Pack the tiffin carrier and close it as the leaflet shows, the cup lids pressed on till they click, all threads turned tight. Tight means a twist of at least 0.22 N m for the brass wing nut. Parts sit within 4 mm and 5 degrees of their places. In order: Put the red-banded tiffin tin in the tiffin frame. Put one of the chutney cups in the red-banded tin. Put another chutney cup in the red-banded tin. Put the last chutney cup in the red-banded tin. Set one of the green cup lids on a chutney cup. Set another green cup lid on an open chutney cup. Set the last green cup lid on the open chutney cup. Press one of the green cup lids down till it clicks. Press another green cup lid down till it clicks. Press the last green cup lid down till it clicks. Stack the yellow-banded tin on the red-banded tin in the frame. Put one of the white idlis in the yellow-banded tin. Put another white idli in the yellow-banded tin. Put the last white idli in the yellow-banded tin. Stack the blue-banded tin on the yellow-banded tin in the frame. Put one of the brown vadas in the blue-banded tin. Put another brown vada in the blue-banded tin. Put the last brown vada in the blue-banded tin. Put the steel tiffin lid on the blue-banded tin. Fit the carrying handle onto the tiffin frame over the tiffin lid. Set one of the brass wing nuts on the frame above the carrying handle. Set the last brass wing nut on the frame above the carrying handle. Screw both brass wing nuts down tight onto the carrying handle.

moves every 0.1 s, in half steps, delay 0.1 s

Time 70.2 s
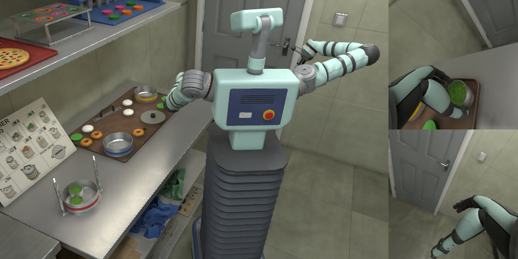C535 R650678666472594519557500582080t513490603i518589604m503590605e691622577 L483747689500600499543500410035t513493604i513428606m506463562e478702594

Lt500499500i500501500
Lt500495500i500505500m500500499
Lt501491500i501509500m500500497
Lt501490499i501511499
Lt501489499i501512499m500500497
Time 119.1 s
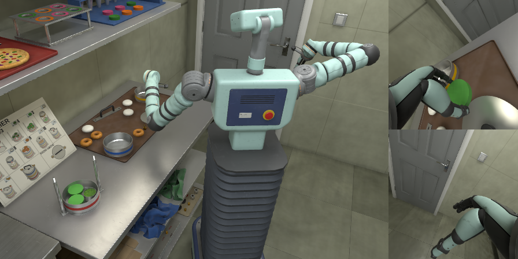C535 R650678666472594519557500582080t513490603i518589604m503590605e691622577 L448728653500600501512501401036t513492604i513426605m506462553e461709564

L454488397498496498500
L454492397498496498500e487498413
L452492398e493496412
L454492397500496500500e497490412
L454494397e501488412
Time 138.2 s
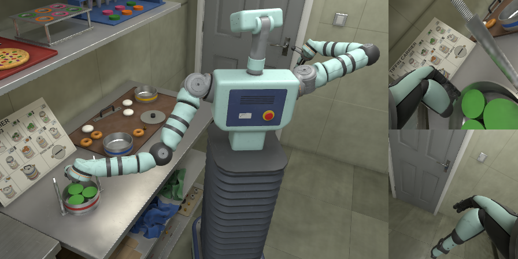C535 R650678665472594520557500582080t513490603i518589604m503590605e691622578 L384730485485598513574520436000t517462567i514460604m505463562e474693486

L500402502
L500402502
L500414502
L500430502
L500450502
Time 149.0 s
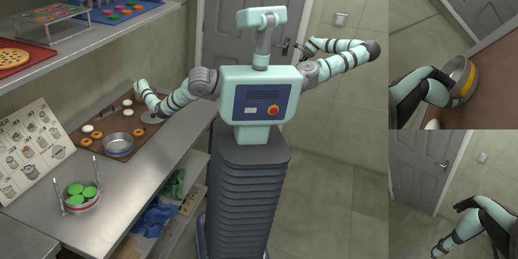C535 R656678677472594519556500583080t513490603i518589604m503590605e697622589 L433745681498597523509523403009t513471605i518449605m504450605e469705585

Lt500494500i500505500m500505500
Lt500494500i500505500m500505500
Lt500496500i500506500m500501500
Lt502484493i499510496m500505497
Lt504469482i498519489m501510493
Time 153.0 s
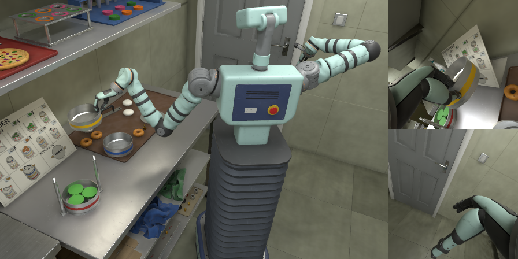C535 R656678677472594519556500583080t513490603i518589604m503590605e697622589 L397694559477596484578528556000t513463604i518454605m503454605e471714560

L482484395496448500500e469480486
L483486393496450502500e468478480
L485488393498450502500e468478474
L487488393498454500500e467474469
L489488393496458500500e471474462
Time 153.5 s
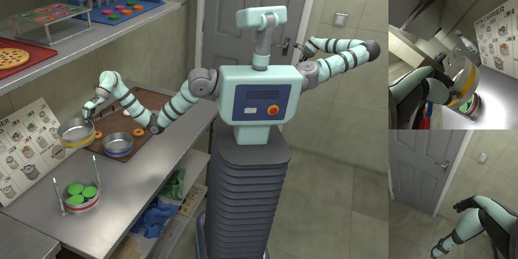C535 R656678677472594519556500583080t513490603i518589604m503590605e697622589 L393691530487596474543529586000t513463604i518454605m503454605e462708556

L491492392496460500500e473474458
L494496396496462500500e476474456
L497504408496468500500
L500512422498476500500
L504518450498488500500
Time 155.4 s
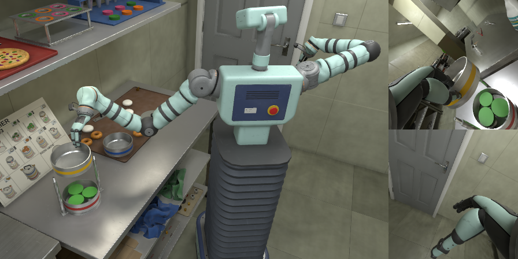C535 R656678677472594519556500583080t513490603i518589604m503590605e697622589 L392694498498595470507530595000t513463604i518455605m503454605e456701542

L504522500494502500500
L504544500492502501500
L506564500490500501500e537532485
L504580500e539530485
L502586500e535526489
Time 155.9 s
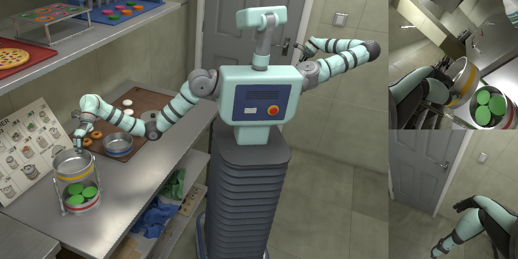C535 R656678677472594519556500583080t513490603i518589604m503590605e697622589 L392705498498593464508536593000t513463604i518455605m503454605e461707540

L502578500e528520494
L502568500e522514494
L500552502
L502538500
L502524500
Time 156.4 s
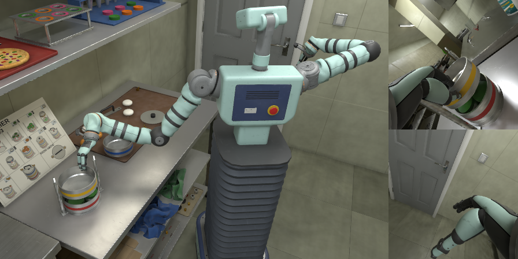C535 R656678677472594519556500583080t513490603i518589604m503590605e697622589 L392726498498593464508536593000t513463604i518455605m503454605e468711538

L502512500
L502504500
hold
hold
Lt503466478m502518488
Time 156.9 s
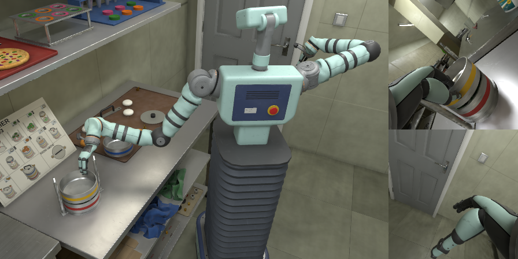C535 R656678677472594519556500583080t513490603i518589604m503590605e697622589 L393731497498593464508536593000t513463604i518455605m503454605e469712538

L500496500
L500500500
L500506502498500500500
L502506502
L502504500t502473485i498522488m501514492
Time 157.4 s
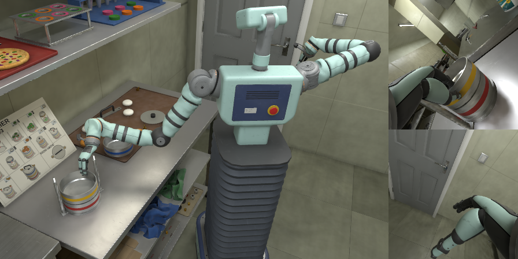C535 R656678677472594519556500583080t513490603i518589604m503590605e697622589 L392732498498593463508537593000t513464604i518455605m503454605e469712538

Lt500490497i499508497m501505498
L500498500500500498500t500501500i500499500m499500500
Lt500501500i500499500m499499500
Lt500501499i500498499m499498499
Lt500502499i500498499m500498499
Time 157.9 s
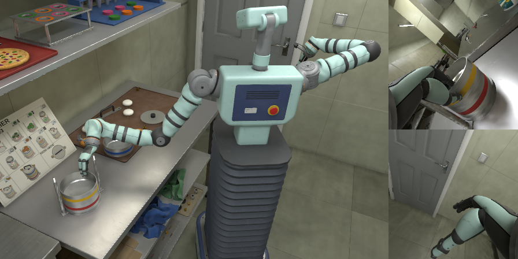C535 R656678677472594519556500583080t513490603i518589604m503590605e697622589 L392733498499593463508537593001t513466604i518452606m503452606e469712538

Lt500506500i500495500m500495500
Lt500509500i500493500m500493500
Li500495501m500496500
Lt500504500i500499500m500499500
hold
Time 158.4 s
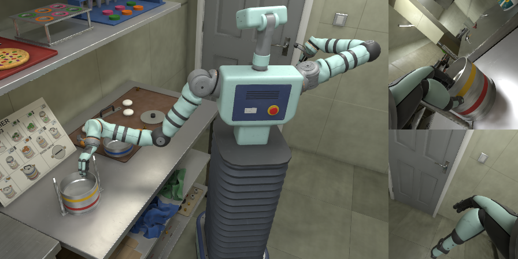C535 R656678677472594519556500583080t513490603i518589604m503590605e697622589 L392733498499593463508537593016t513474604i518446605m503446605e469712538

hold
L502490498
L502480498
L500468500
L500458500
L502464500
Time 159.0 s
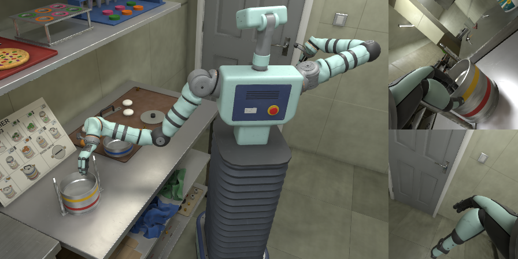C535 R656678677472594519556500583080t513490603i518589604m503590605e697622589 L393729498499593463508537593015t513475604i518447605m503447605e468712539

L500476500
L500488500
L500494500
hold
hold
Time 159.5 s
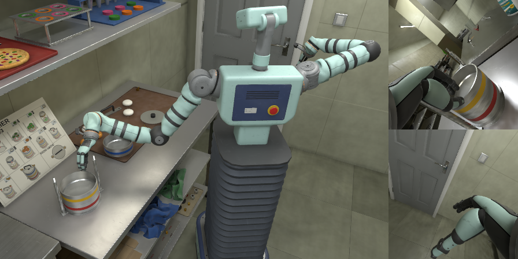C535 R656678677472594519556500583080t513490603i518589604m503590605e697622589 L392724498499593463508537593015t513475604i518447605m503447605e467711539

hold
Lt500504501i500495501m500503498
Lt500514502i499483502m501512488
Lt500527501i497471500m501516473
Lt500531499i496470498m502513464
Lt500525497i496479496m501505470
Lt500514497
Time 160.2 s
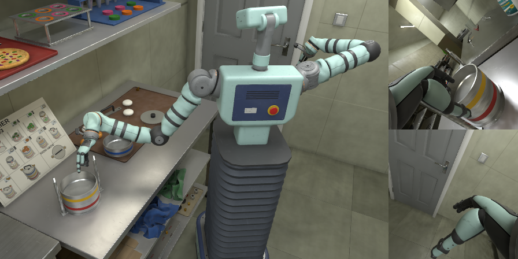C535 R656678677472594519556500583080t513490603i518589604m503590605e697622589 L392724498499593463508537593049t513501606i515417606m505464574e467711539

Lm500500493
hold
hold
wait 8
L500486502t500494501i500502500
L501476510t500491502i500504501m500500499
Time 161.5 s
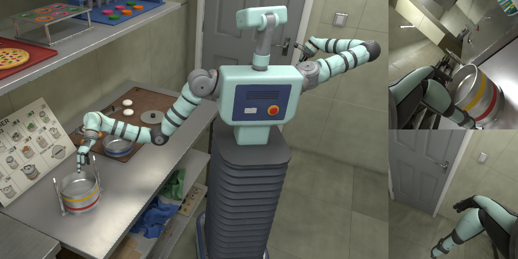C535 R656678677472594519556500583080t513490603i518589604m503590605e697622589 L392724498499593463508537593059t513511603i513414605m505464563e467711539

L497468532t500486503i500510502m500500498
L491466557500502502500t500496501i500499500m500500499e485494533
L484474582502508504500t500493501i500502500m500500499e491498539
L480488596507516507500t500489501i500506501m500500497
L478500600509520509500t500487501i500510501
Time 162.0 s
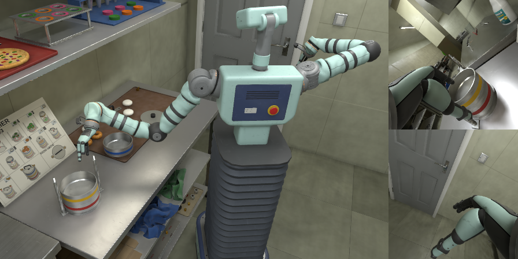C535 R656678677472594519556500583080t513490603i518589604m503590605e697622589 L390717510496593464510536593045t513500605i513422607m505464561e465710546

L478506600509520511500t500508499i500493498m500500502
L478508598509522513500e511506533
L478512596509524513500t500513498e512508523
L478514596511526513500e512508523
L478516596513528513500e510506519
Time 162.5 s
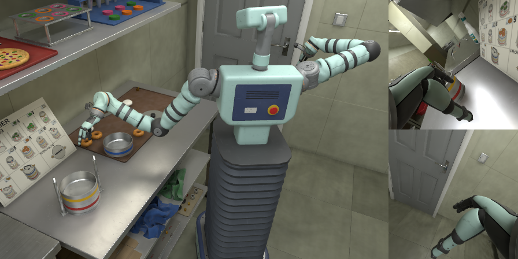C535 R656678677472594519556500583080t513490603i518589604m503590605e697622589 L383719539479594474526531591049t513503605i513418606m505464562e467712557

L478516596517530509500e507502515
L478516596519532507500e503500512
L476514596518536505500e499498508
L473514594520538502500e492494505
L473514592522538498500
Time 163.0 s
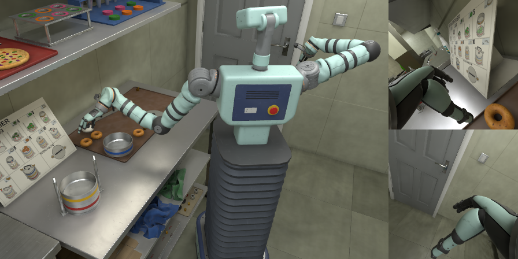C535 R656678677472594519556500583080t513490603i518589604m503590605e697622589 L376724567467594496550521584052t513504604i513417605m505464563e468712562

L471516593524538498500
L469522591522536498500
L469528587520532496500
L472538571516524497500
L476544552512518499500
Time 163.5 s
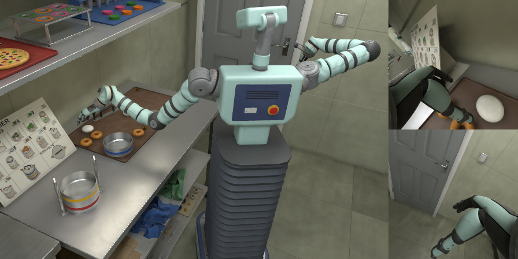C535 R656678677472594519556500583080t513490603i518589604m503590605e697622589 L368731594473593524576505565052t513504604i513417605m505464563e463708566

L482534532508512499500
L489520515506508500500
L496508504
hold
hold
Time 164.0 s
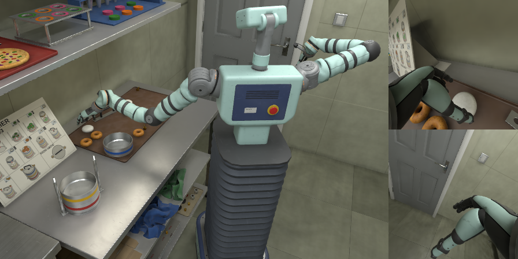C535 R656678677472594519556500583080t513490603i518589604m503590605e697622589 L363739604477592533582500557052t513504604i513417605m505464563e459704567

hold
hold
hold
L500496496
hold
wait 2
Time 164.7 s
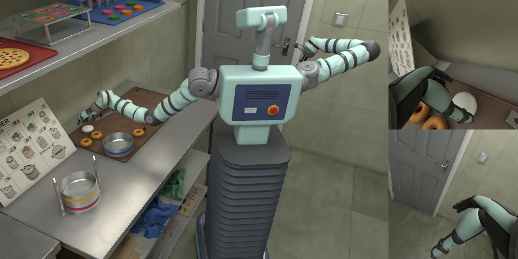C535 R656678677472594519556500583080t513490603i518589604m503590605e697622589 L363739603477591533582500557052t513504604i513417605m505464563e459704567

L502512498e497500492
L500526498
L500536498
L502540498
L502532498
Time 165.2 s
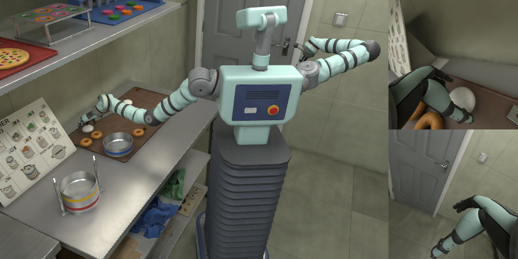C535 R656678677472594519556500583080t513490603i518589604m503590605e697622589 L363746603477591533582500557052t513504604i513417605m505464563e459704566

L500518498
L500506498
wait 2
Lt500497500i500504500
Lt500495500i500506500
Lt500495500
